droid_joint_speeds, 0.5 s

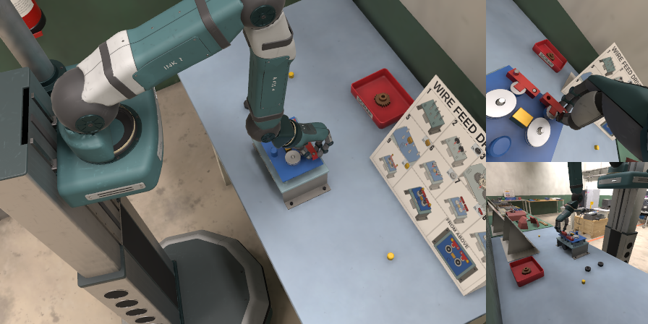R joints -6 64 125 -48 -7, 479 54 974, 4 -7 -100, 98 20 3, 10, tips 15 33 124, 25 57 125, 7 58 125. Torso joints 937. Base. Camera 315 -617 2138, -1 51 -86, 98 -18 -12

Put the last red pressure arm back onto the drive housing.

[0.00, 0.02, -0.01, -0.01, -0.01, 1.00, 0.000, 0.000, 0.000, 0.000, 0.000, 0.000, 0.000, 0.000, 0.000, 0.000, 0.000, 0.000, 0.000]
